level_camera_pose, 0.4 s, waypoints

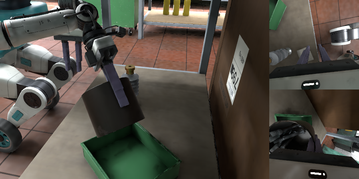R -30 337 480, 40 73 -55, 28 -67 -68, 2. L -256 411 835, -2 98 -17, -97 2 24, 40. Camera 580, 0 53 85, 100 -1 0
R493584370540573445528433432002 L436603459498598483403502524040

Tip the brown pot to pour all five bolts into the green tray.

R503581357553552433518416450000
